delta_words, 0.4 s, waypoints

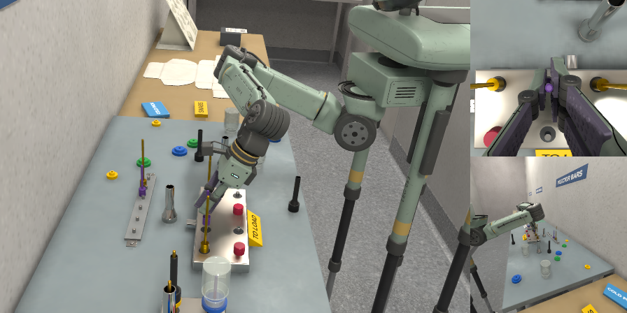R -19 624 922, -47 88 0, -1 0 100, 4. Base. Camera 715, 3 47 88, 100 -7 0

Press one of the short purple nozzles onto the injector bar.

R down 8 tipaway 0 close 4
